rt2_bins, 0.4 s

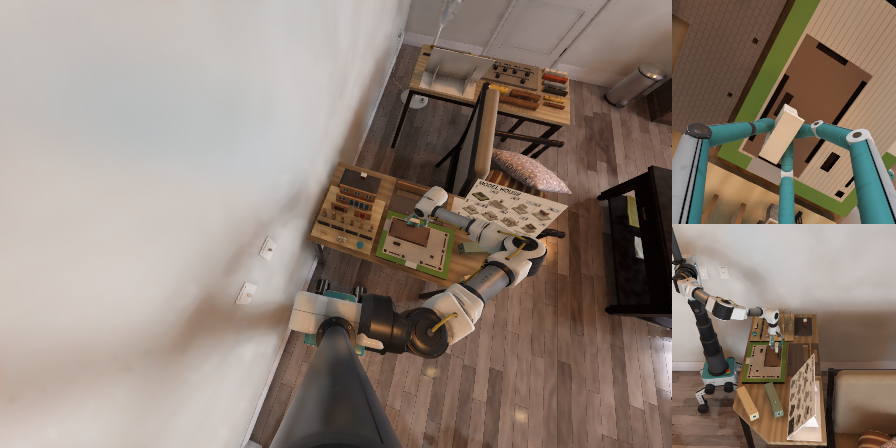R 548 -311 89, 2 1 -100, -99 14 -2, 13, tips 0 -19 199, 6 8 196, -6 8 197. Base. Camera 31 1 1216, 35 8 -93, 20 -98 -1

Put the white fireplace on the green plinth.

0 128 126 113 128 128 128 255 128 129 128 128 128 128 129 127 128 128 128 128
